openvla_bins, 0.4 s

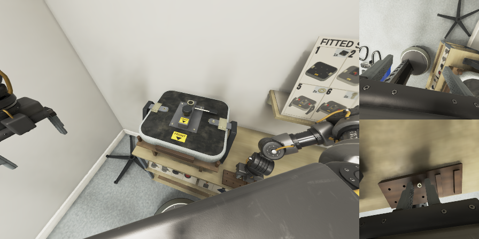R 343 321 666, 0 64 76, 94 25 -21, 26. L -387 71 330, -9 74 66, 34 -60 72, 110. Base. Head -15 50. Camera 751, 0 -64 -77

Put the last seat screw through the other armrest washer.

128 129 128 130 128 128 0 128 128 128 128 128 128 255 128 128 128 128 128
